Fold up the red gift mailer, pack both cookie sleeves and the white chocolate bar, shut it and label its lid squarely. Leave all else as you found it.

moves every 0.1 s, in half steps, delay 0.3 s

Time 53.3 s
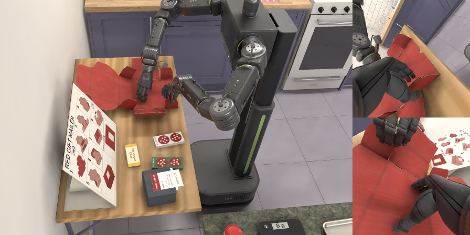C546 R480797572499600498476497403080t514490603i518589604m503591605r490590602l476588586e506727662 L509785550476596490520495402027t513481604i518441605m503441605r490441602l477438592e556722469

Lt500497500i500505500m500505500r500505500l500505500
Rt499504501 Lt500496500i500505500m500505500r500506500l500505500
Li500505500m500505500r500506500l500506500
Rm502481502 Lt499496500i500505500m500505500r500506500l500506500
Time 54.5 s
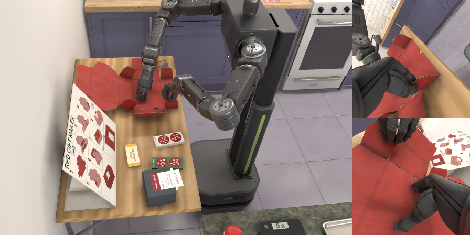C546 R480797573498600496476496403080t514491603i518589604m504584606r490590602l476588586e507728663 L509785551476596490520495402001t512471605i518457606m503457606r489457603l477456592e556722469

Rm501495502 L500498504t502483493i500507497m501505498
Rt498503500m501496502 L499498506500498498500m500505498
Rm501497502 L491496505501498488500
Rm501498502 L482492502503498476500
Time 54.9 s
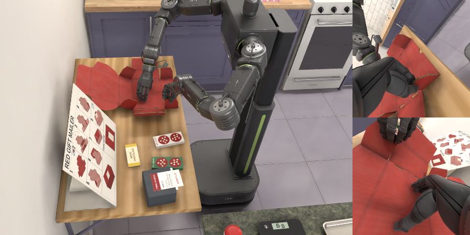C546 R480797573498600497476496403080t514492603i518589604m504584606r490590602l476588586e507728663 L509785551475596490520495402000t513469604i517458604m504457605r489458603l477460592e556722469

Rm501499502 L472490499504498466500
Rm502499502 L464488496504498460500
Rm502500502 L460490496505500454500
Rm502501502 L454492495507500452500
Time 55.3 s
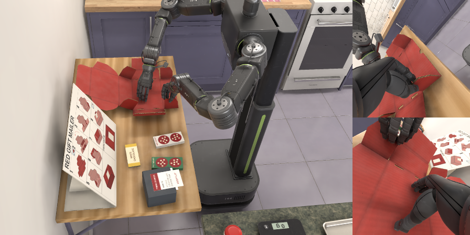C546 R481797573498600497476497403080t513492603i518589604m503585606r490590602l476588586e507727663 L508784551482598491520494402000t513470604i518459604m504458605r489458603l477460592e554722470

Rm502502502 L450496497506500460500
L446500496505500472500e459498530
Rm502503501 L446504494i498506498r501505497e465504528
L447510492e471506525
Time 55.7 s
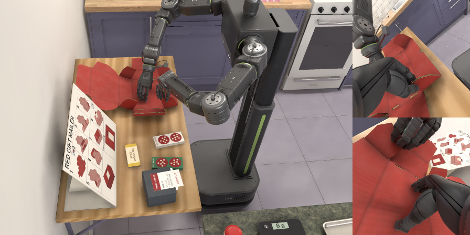C546 R481797573498600497476497403080t513493603i518589604m503586606r490590602l477588586e507727663 L503783551505600493518492402000t513470604i519459604m504458605r489458603l477460592e548721474

Rm501504500 L449518492500498498500e478512522
Rm501505500 L450524493t498483493e478510522
L454532493t497483494i500507497r501502499e480516522
Rm502506500 L458538494e482518522
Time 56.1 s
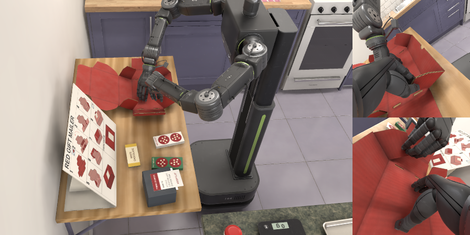C546 R481797573498600497476497403080t513494603i518589604m504586606r490590602l476588586e507728663 L496784550515599495517492402000t515469604i517459605m504458605r489459602l477460592e542721478

L464544494
Rm502507500 L471544493t498485494m500507496r500499501
L481536494
Rm501508500 L488524495
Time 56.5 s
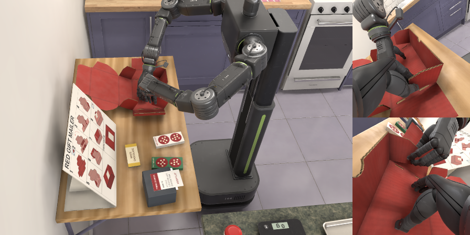C546 R481797573499600497476497403080t513494603i518589604m503587605r490590602l476588586e507728663 L490788550515599495518492402000t514468604i518458605m504457606r490462600l477460592e538723481

hold
Rm501509500
hold
Rm501510500
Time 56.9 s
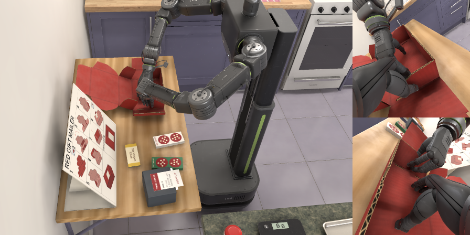C546 R481797573499600498476497403080t513494603i518589604m504587605r490590602l476588586e507727663 L487792549515599495518492402000t512469604i518458605m502457606r490461601l477460592e537726484

hold
Rm501511499
R502508502t499512503i500492501m500496500r500495500l500497502
R501480506t500517502i500487501m500485500r500489500l500492504
R498444516502496498500i500486501r500489500l500491504
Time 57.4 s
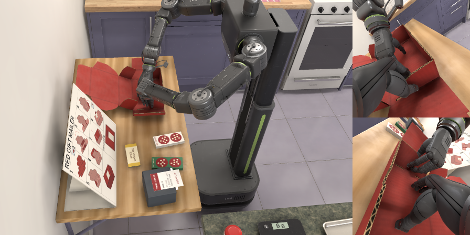C546 R481797573499600498476497403080t513494603i518589604m504592606r490590602l476588586e507727663 L487792549515599495518492402000t512469604i518458605m502457606r490461601l477460592e537726484

R493408531500492500500i500488500r500489500l500491504
R483384548500486500500t500507500i500488500m500490500r500489500l500492502
R473384565502480500500t500506500i500490500m500488500r500489500l500491501
R453400577506474499500i500495500m499488500r500489500
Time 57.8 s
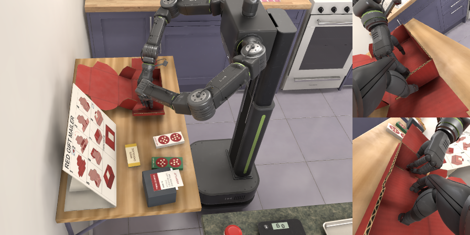C546 R480794574500600500477500403057t513508605i518575606m504580605r490579602l477580590e506726663 L486793549515599495518492402000t512469604i518458605m502457606r490461601l477460592e537726484

R432426587510470497500t500500499i500497500m499495500r500495500l500495500
R416448594512468497500t500501500m500495500r500496500l500495500e501482508
R405466594514466498500t500508499i500493499m500497499e497492492
R412494587512470499500t499500500i500499500m500498500e490500479
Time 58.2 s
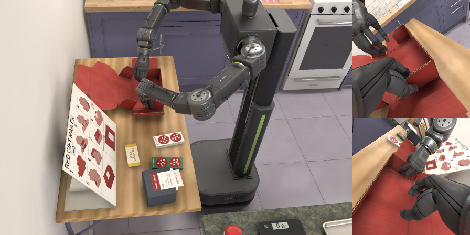C546 R475777584499600501487501401039t513515605i518565606m503567606r490566603l477570591e508718671 L486792549515599495518492402000t511469604i518458605m502457606r490461601l477460592e537726484

R432538567510476501500t500505500i500498500m500498500
R457574544t500497500i500503500m500499500 Lt501485494i499506497m502508496
R480588522504492500500
R493574509
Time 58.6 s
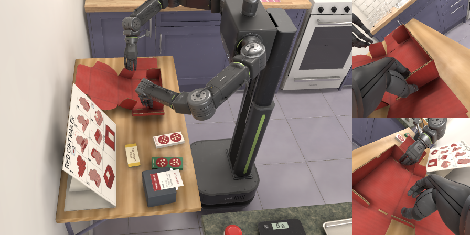C546 R461773598500600508503508400032t513517604i518561605m503564605r490564603l477565591e508716672 L486792549515599495518492402000t512469604i518458605m502457606r490461601l477460592e537726484

R500548504
R502524502
hold
hold
